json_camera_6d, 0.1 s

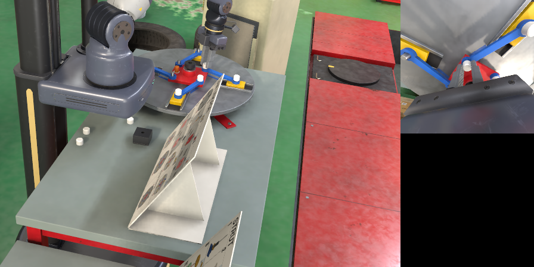R 21 -254 2023, -20 85 48, 62 49 -61, 20. Base. Camera 1011, 9 -83 -56
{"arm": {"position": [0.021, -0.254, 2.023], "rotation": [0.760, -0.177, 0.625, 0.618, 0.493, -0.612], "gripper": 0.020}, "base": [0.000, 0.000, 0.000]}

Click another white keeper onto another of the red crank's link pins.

{"arm": {"position": [0.021, -0.247, 2.028], "rotation": [0.760, -0.178, 0.625, 0.619, 0.491, -0.613], "gripper": 0.000}, "base": [0.000, 0.000, 0.000]}
